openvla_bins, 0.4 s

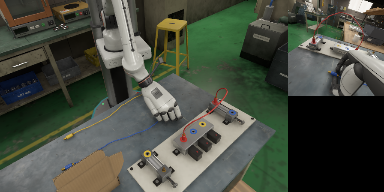R 128 85 897, 34 60 73, 51 54 -68, 11, tips 24 43 155, 25 90 157, 9 62 105, -14 57 94, -31 55 85. Base. Camera 1476, -6 -75 -65

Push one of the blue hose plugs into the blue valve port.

128 127 127 128 128 128 5 129 133 128 128 122 128 128 128 128 128 128 128 128 128 128 128 128 128
